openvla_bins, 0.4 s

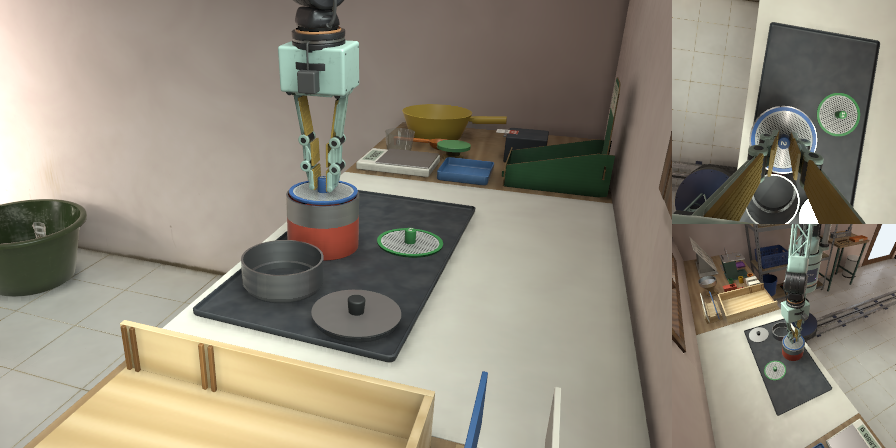R -23 -88 1112, 2 89 45, 93 14 -33, 20. Base. Camera 487, 1 -92 -39

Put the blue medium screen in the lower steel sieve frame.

128 150 138 128 128 128 0 128 128 128
